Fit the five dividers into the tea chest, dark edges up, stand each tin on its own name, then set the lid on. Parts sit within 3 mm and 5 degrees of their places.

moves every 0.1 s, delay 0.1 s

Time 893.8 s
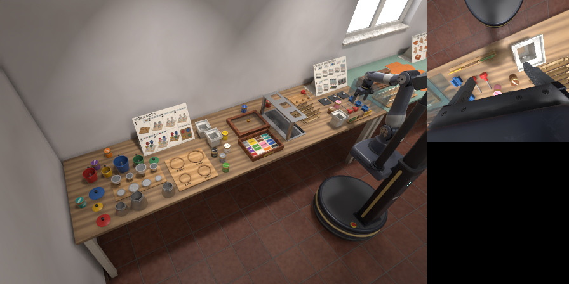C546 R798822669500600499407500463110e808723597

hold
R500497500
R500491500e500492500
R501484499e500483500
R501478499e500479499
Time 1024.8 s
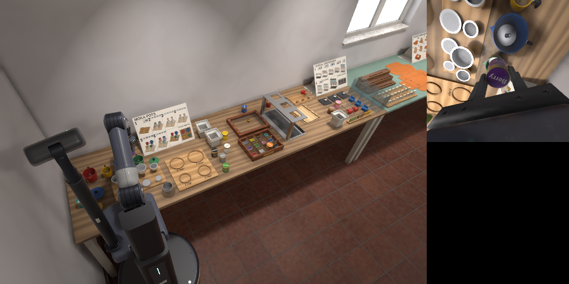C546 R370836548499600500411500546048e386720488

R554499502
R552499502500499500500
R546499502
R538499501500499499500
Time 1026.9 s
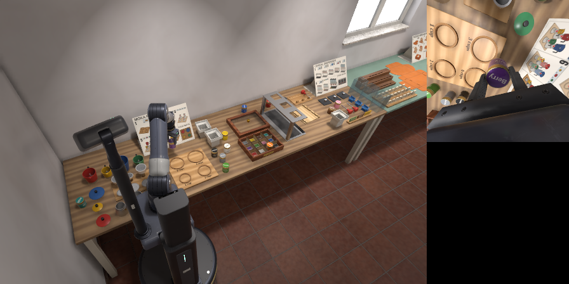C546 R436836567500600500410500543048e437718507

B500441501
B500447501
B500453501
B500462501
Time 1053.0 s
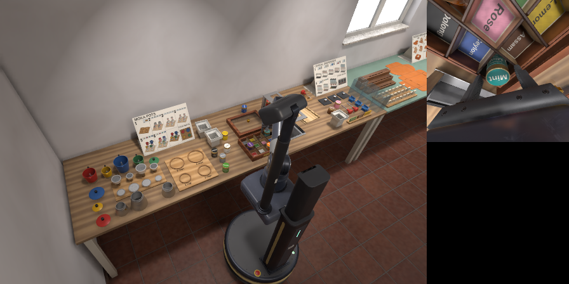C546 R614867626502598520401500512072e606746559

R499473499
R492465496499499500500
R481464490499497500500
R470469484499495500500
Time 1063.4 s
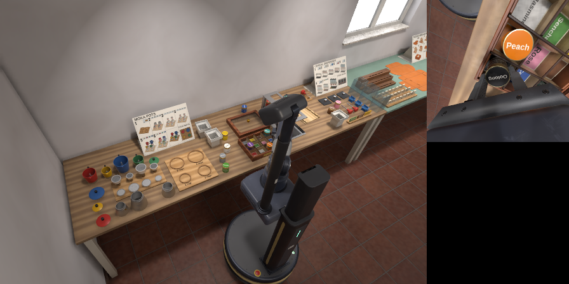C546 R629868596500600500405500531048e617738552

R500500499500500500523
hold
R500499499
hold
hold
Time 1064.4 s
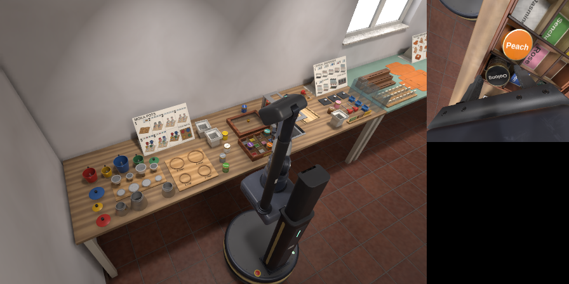C546 R629867596500600500405500531071e616737552

R493466495
R482464489
R470470483
R462479478
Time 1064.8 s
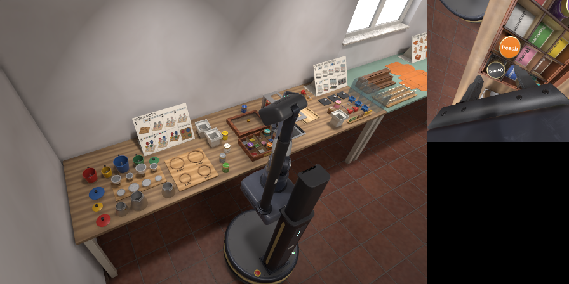C546 R623852593500600500405500531071e610724543

R457487475
R454493473
R455497473
R454499473
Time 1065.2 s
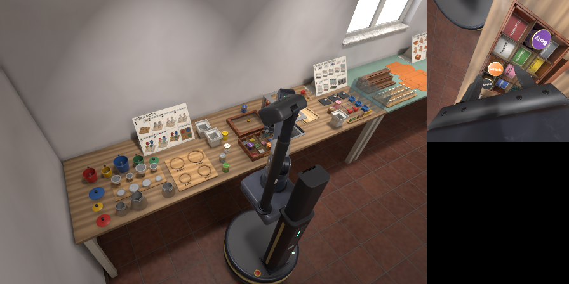C546 R604847582501600500405501531071e599716537

R454500473
R454500473
R455500473
R454500473
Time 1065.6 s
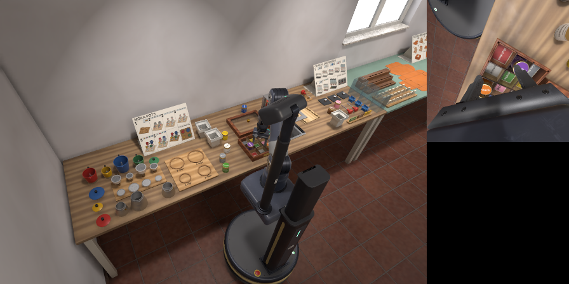C546 R586847572501600500405501531071e590714533

R455499474
R455499474
R454500473
R454500473500500502500
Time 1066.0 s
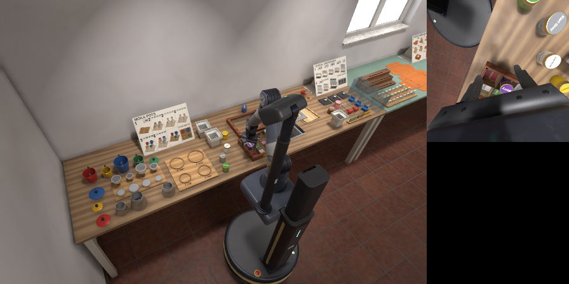C546 R566847561501600500405501531071e577712527

R455500473
R454501473
R455505474
R456510475
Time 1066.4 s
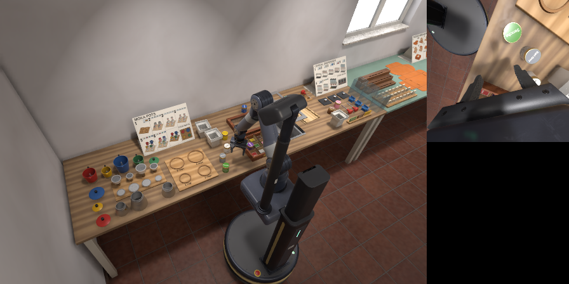C546 R546847549500600500405500531071e565711521

R463515478
R473521485
R485521492
R494517497
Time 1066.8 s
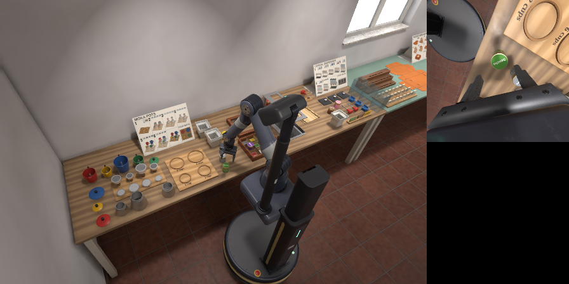C546 R530854540500600500405500531071e552717519

R499510500
R501505500
hold
hold
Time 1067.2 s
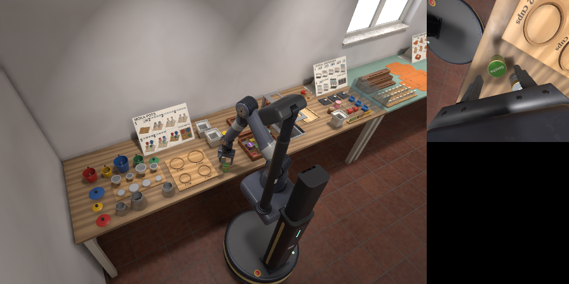C546 R528859539500600500405500531071e549721521

hold
R502503500
R502510500
R502518500
R502522500
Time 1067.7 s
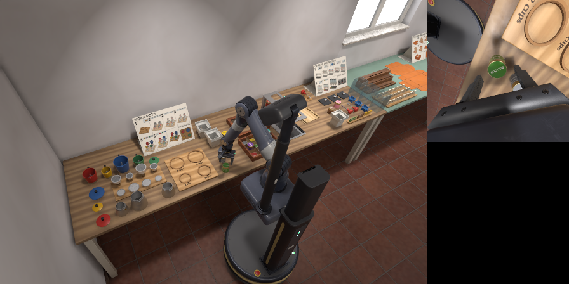C546 R528862540500600500405500531071e546724523

R502520500
R501514500
R501508500
R501503500
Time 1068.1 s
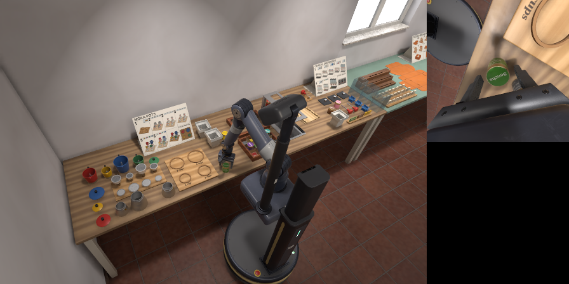C546 R528870540500600500405500531071e543730527

hold
hold
R501499499500500500460
R501499499500500500460
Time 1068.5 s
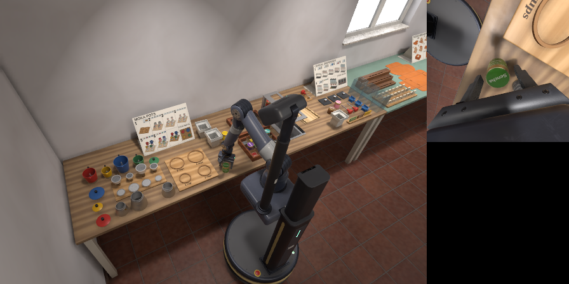C546 R529871540500600500405500531071e543730527

R501500500500500500460
R501500500500500500460
R501499500500500500460
R501499500500500500490
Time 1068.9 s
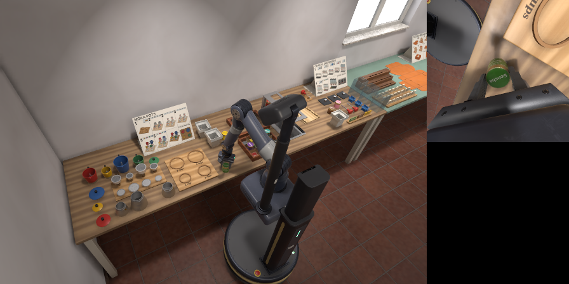C546 R529871540500600500405500531048e543730527

R501495500500500500490
R501486500500500500490
R501473499
R501459500
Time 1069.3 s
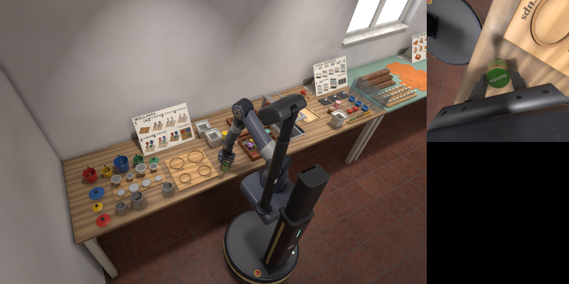C546 R529867540500600500405500531048e544728526

R504451503
R510448508
R518454516
R528463524
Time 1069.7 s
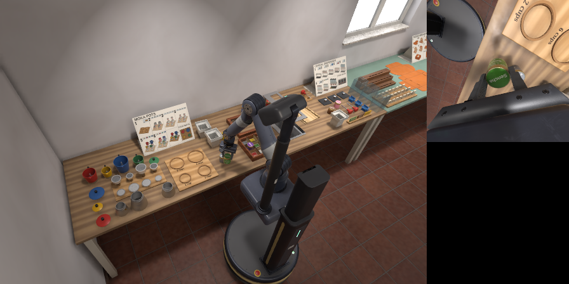C546 R533843543500600500405500531048e560710515

R535474531
R539484536
R541493537
R542498539
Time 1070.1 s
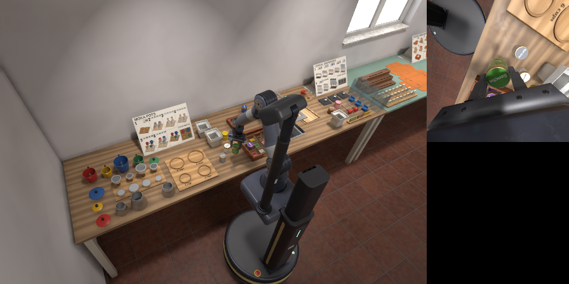C546 R547836556499600500405499531048e570707515

R542500538
R543500538
R542500538
R542501538
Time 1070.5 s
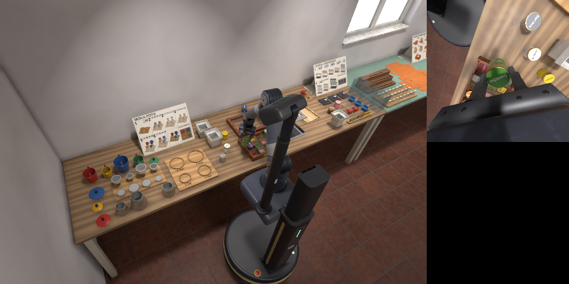C546 R565835572499600499405499531048e580708523

R542504538
R541507537501501499500
R538513534
R531520527
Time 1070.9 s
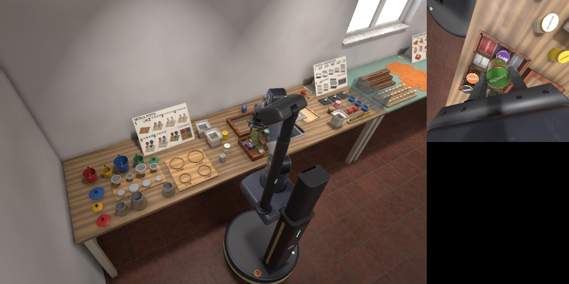C546 R585838590499600500405500532048e590715535

R521524519
R511523510
R503517502
R501511500
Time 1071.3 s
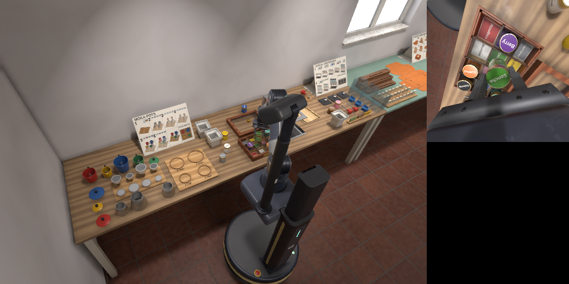C546 R591847596500600500405500532048e593722542

R500506499
R500503499
R500501499
hold
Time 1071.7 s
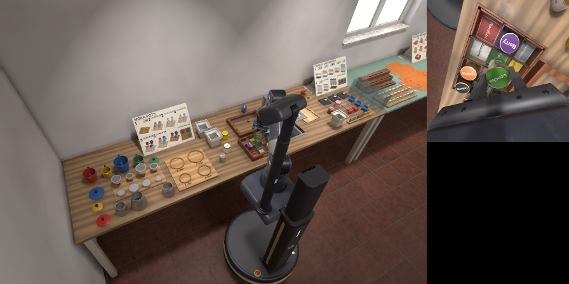C546 R591850596500600500405500532048e593724544

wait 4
R500507499
R501516499
R501523499
R501527499
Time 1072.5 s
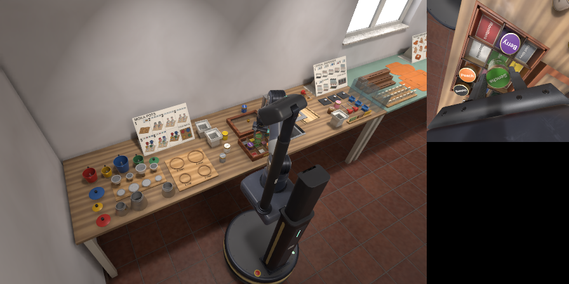C546 R591854595500600500405500532048e593726546

R501527499499500500500
R501525499
R501518499
R500510500
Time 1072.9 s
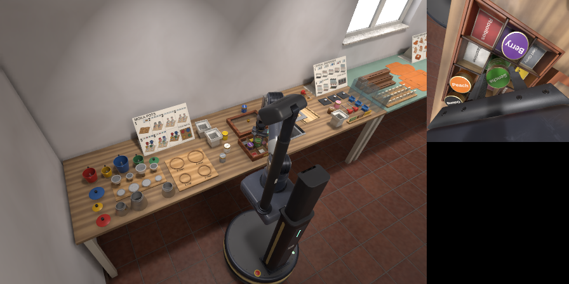C546 R591866595500600499405500532048e593734553

R500504499
hold
hold
hold
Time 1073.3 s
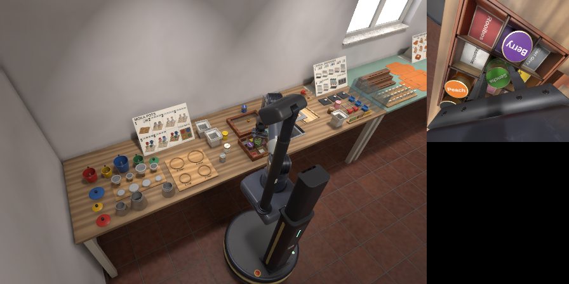C546 R591868595500600500405500532048e593736554

R500500499500500500524
hold
hold
hold
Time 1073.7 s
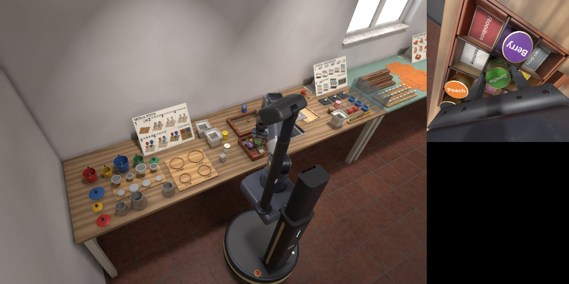C546 R591869595500600500405500532066e593736554

hold
hold
R501498500
R501494500
R500488499
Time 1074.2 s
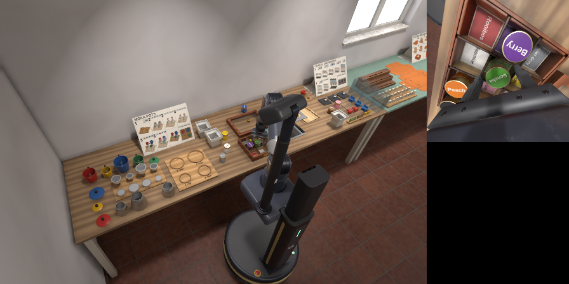C546 R591868596500600499405500532072e593736554

R499477498
R496466497
R484462492
R471465485
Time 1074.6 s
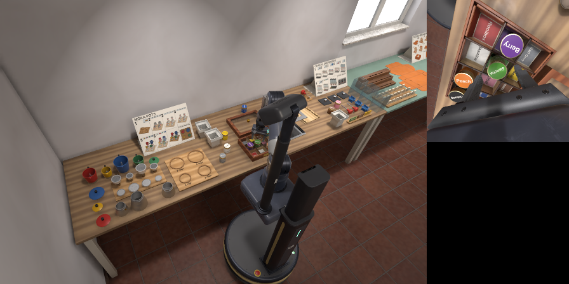C546 R590857595500600500405500532072e593729549

R460475479
R454485476
R450493475
R451497475500499501500
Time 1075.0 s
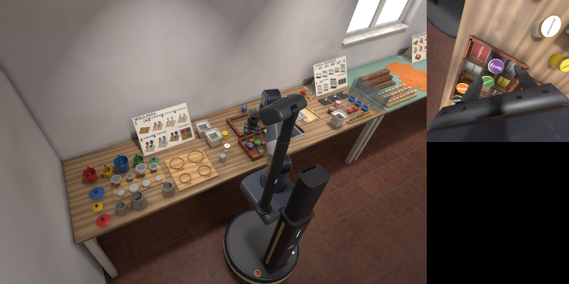C546 R571847586500600500405500532072e583720539

R450499474
R450500474
R450501474
R451502475
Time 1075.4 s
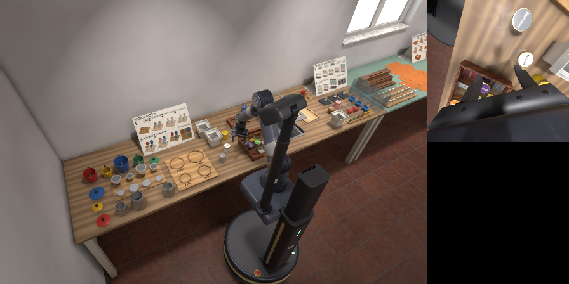C546 R546847574500600500405500531072e568718532

R451505475
R455510477
R464518482
R475522488
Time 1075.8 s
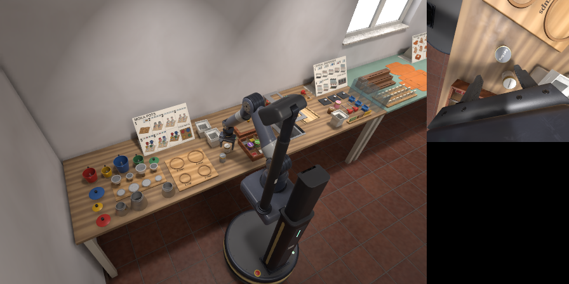C546 R528851565500600500405500531072e558720529

R488521493
R497515498
R501508500
hold
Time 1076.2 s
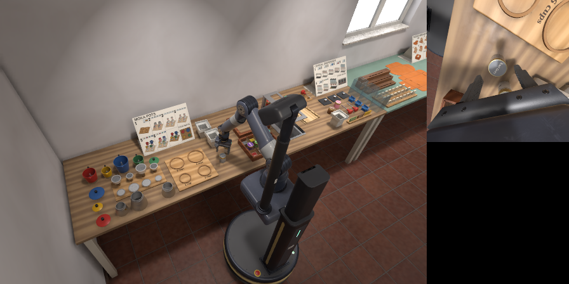C546 R523859563500600500405500531072e551727531

hold
hold
R501503499
R502510500
R502517500
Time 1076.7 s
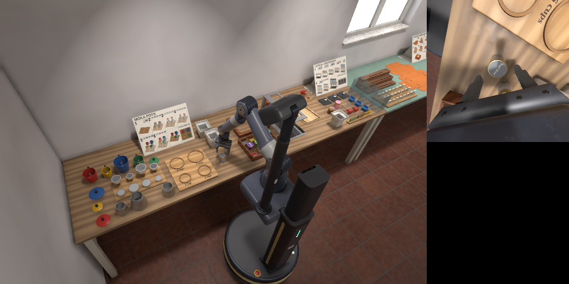C546 R523860563500600500405500531072e550727531

R501522500
R501520500
R501515500
R501508500
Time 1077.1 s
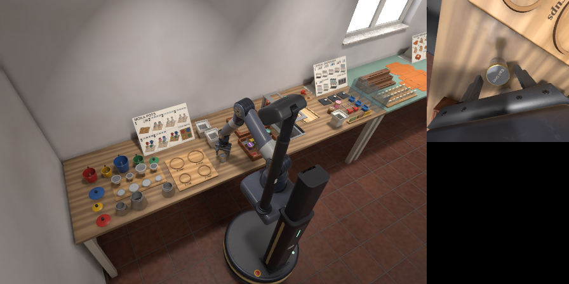C546 R524869563500600500405500531072e547734535

hold
R501500500
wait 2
R501499499500500500460
R501499499500500500460
